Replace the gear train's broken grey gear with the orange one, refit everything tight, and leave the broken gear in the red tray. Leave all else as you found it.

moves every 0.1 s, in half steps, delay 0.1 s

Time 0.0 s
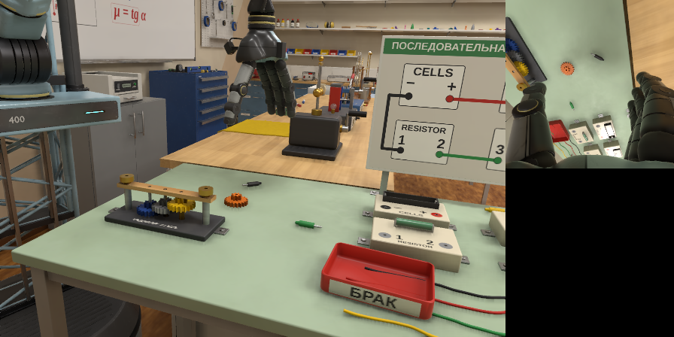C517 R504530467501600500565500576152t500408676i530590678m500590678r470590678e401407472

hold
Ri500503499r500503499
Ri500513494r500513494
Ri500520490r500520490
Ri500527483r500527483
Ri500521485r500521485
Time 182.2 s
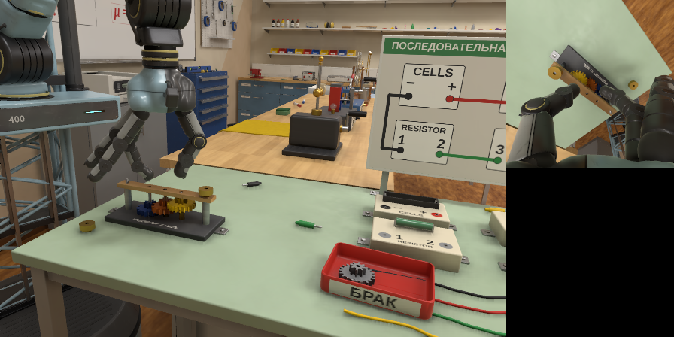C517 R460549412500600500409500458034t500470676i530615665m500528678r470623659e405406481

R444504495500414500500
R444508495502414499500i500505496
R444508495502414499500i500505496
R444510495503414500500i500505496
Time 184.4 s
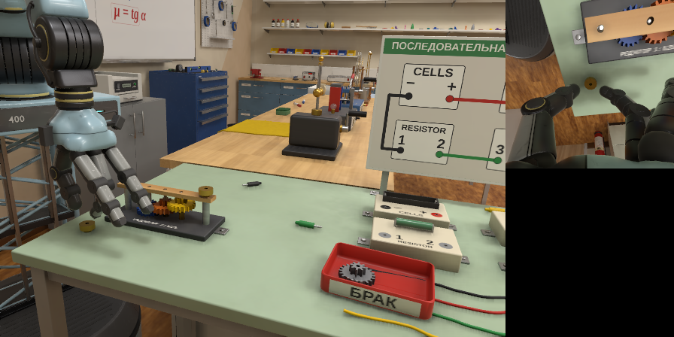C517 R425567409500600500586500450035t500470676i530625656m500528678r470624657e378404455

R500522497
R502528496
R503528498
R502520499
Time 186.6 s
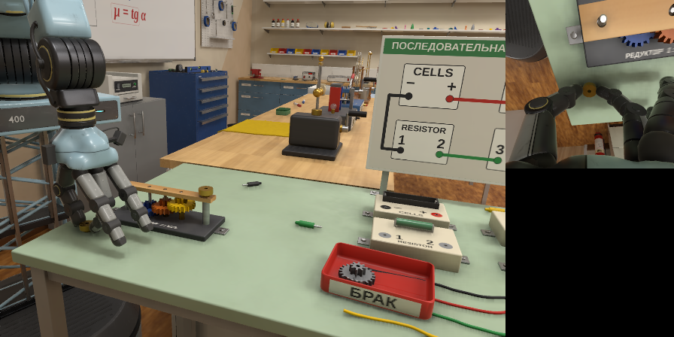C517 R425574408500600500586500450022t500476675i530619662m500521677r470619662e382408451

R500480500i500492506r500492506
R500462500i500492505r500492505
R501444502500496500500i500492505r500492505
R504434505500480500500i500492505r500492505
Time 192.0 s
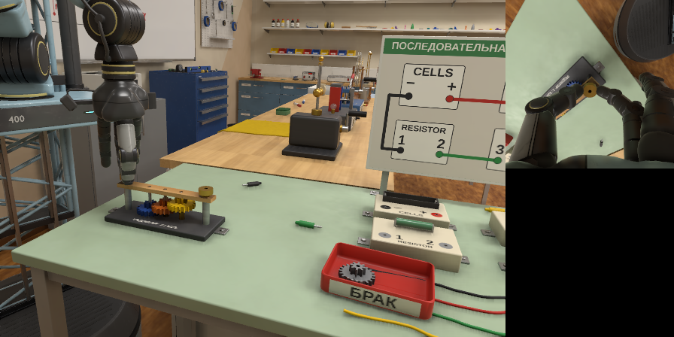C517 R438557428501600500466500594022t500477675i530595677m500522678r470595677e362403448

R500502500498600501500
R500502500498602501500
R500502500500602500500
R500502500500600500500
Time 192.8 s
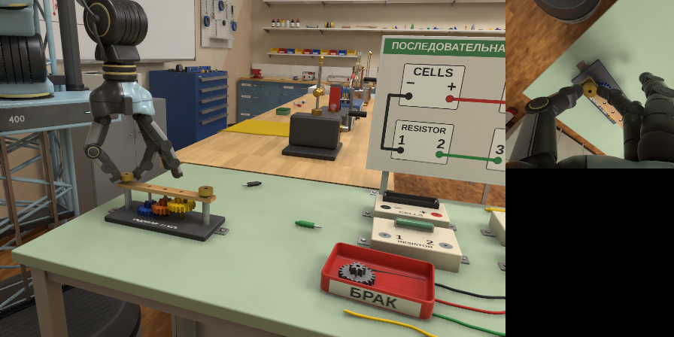C517 R438557428500600500592500540022t500477675i530595677m500522678r470595677e374398463

R500502500498598501500
R500502500498596501500
R500502500498596501500
R499502498500596500500
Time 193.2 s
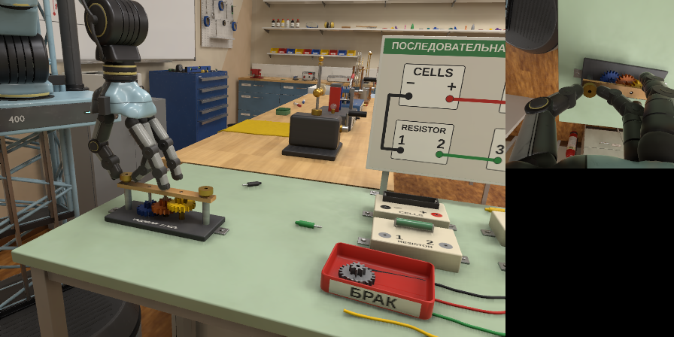C517 R438557428500600500595500468022t500476675i530595677m500522677r470595677e379397469

R499502498500596500500
R499502498500596503500
R500502500500596503500
R500502500498596501500
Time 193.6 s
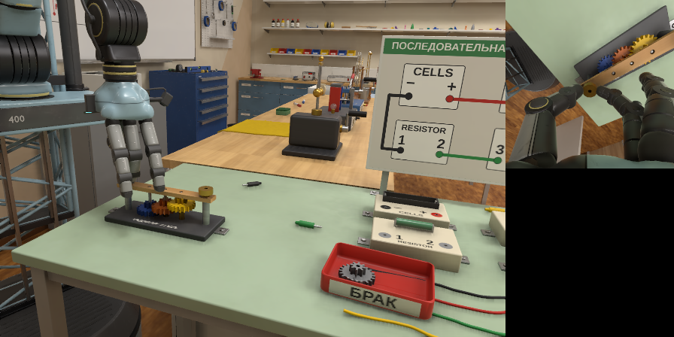C517 R439557428500600500550500414022t500476675i530595677m500522677r470595677e384397474

R500502500498596501500
R500502500498596501500
R500502500500596500500
R498502501500598500500
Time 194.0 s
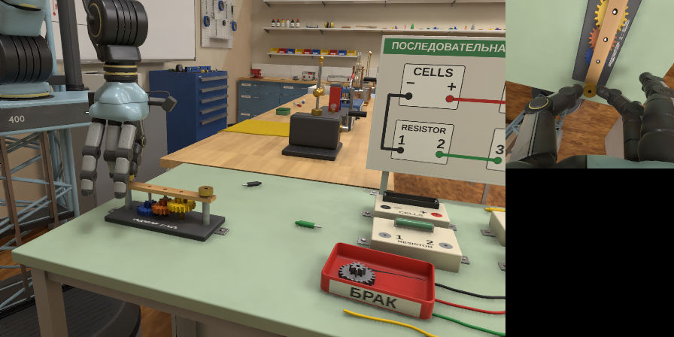C517 R439557428500600500481500402022t500476675i530595677m500521677r470595677e389397480

R498502501498598501500
R500502500500598503500
R500502500500600503500
R500502500498600501500
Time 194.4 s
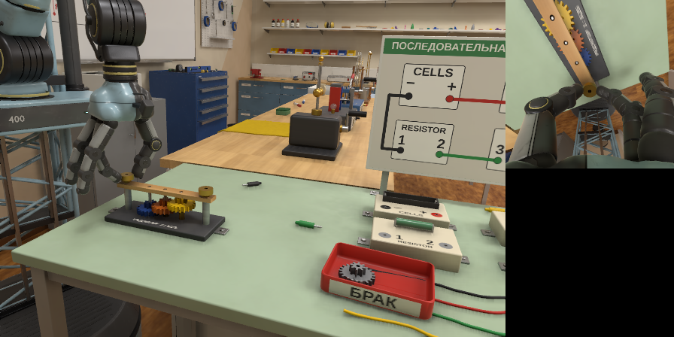C517 R439557428500600500420500440022t500476675i530594677m500521677r470595677e394398486

R500502500498600501500e521506524
R500502500498600501500
R500502500498600501500
R501502502498600501500
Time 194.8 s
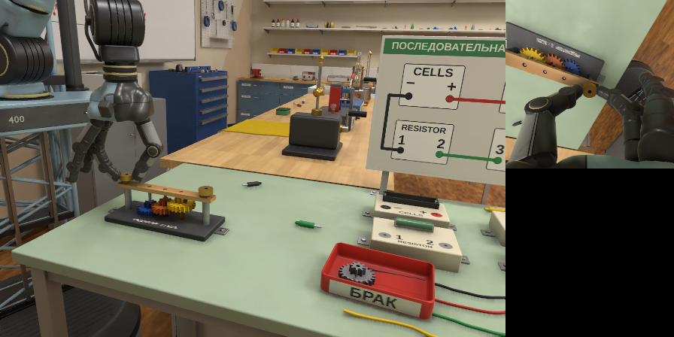C517 R439557428500600500401500511022t500476675i530594677m500521677r470595677e399400491

R501502502500602500500
R501502502500590500500
R501502502498550501500
hold
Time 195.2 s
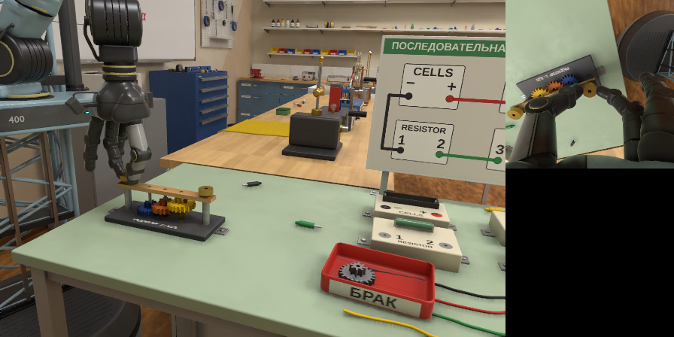C517 R439557428500600500430500571022t500476675i530594677m500521678r470595677e405402498

R500502500500500500500
hold
Rt500505499m500491497
R501502502500496500500t500501500m500498500
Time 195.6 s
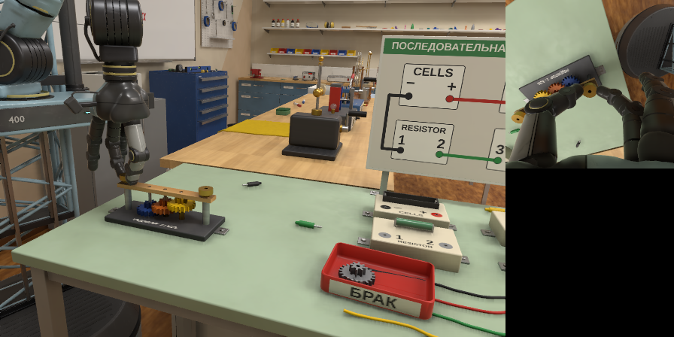C517 R438557428500600500431500573022t500476675i530594677m500521678r470595677e406403499

R501502502500492500500t500499500m500501500
R503502500500484500500
R500502500500468500500t500499500m500501500
R500500500500438500500t500499500
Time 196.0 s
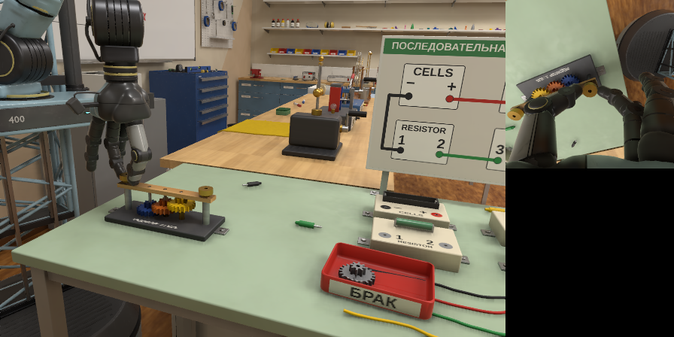C517 R439557428500600500425500567025t500475675i530594677m500524678r470595677e406403498

R499500498502412499500t500497500m500502500
R500500500502400499500
R500500500502400499500i500502499m500502500r500502499
R500498500502400499500i500516491m500502500r500515491
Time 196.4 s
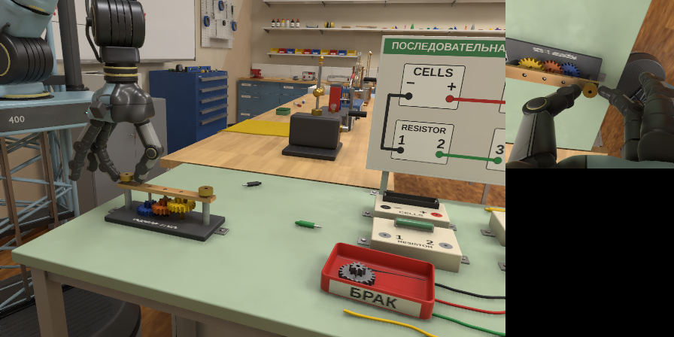C517 R439557428500600500400500508030t500472675i530595677m500525678r470595677e401401493

R499498498502400499500t500499500i500520488r500521488
R499500498502400499500i500519488r500522486
R498500501502400499500i500514490r500514489
R498498501500400497500i500510492r500507494
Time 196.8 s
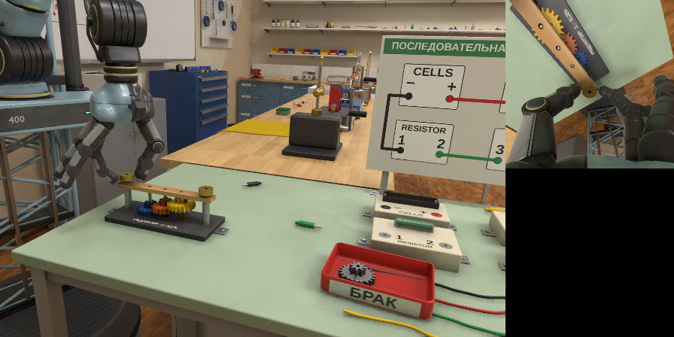C517 R439557428499600500421500438032t500471675i530615664m500527678r470618663e395399487

R500498500502400499500t500499500i500507494r500505496
R500500500502400499500
R500500500502402499500
R498500501502404499500r500502498
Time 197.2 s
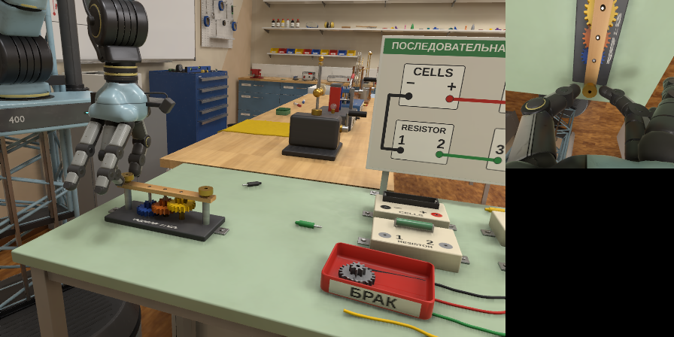C517 R439557428500600500485500401033t500471675i530623658m500527678r470623659e390398481

R498500501502404499500i500501499
R500500500502404499500
R499498498502406499500
R500498500502406499500
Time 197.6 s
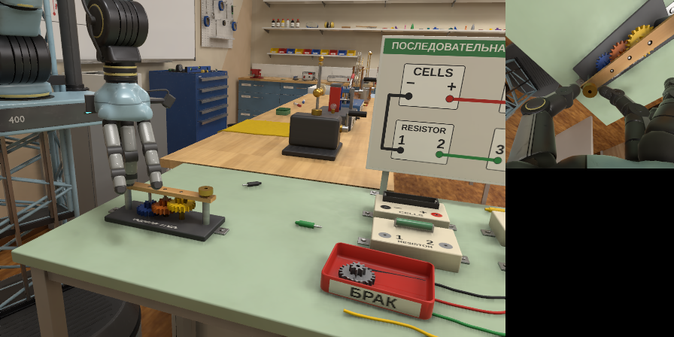C517 R439557428500600500554500416033t500471675i530624657m500527678r470624657e385397475

R500500500500404500500
R499500498500404500500
R499500498502404499500
R500500500502404499500
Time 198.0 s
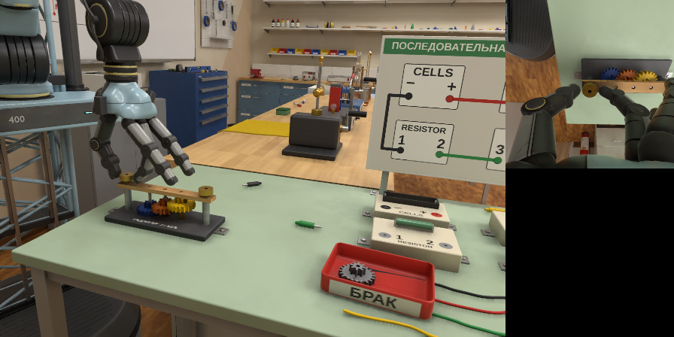C517 R438557428500600500596500472033t500471675i530625657m500527678r470624657e380397470

R500500500502402499500
R500500500502400499500
R499500498502400499500
R500500500500400500500
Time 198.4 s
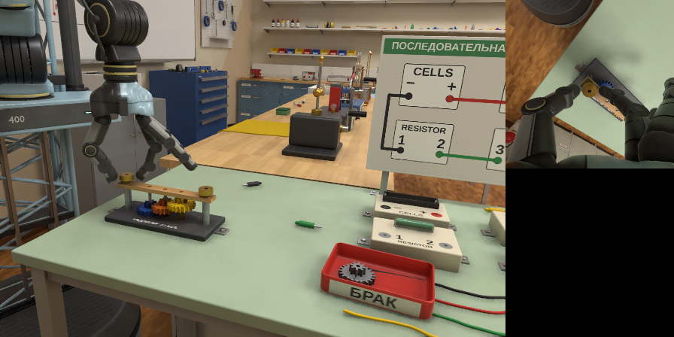C517 R438557428500600500590500544033t500471675i530625657m500527678r470624657e375398464

R500500500500400500500
R500500500502400499500e468508461
R499498498502400499500
R499500498502400499500
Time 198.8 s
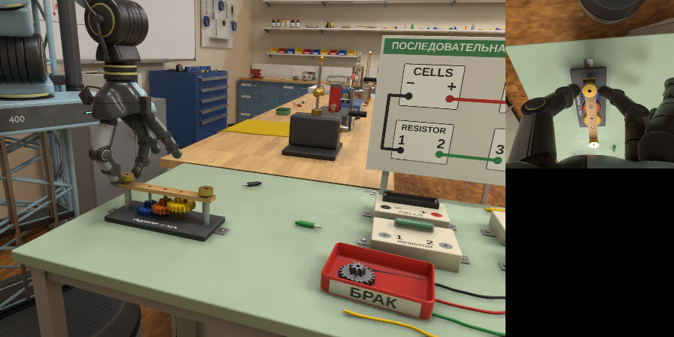C517 R438557428500600500536500593033t500471675i530625657m500527678r470624657e370400458

R501500502502400499500
R500500500502400499500
R500500500499402498500
R500500500499402498500
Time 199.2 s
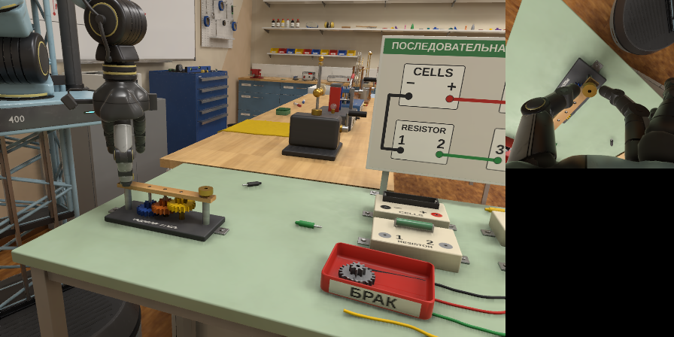C517 R438557428500600500462500593033t500471675i530625657m500527678r470624657e363403450

R500500500502400499500
R499500498502400499500
R500500500500426500500
R501500502500466500500
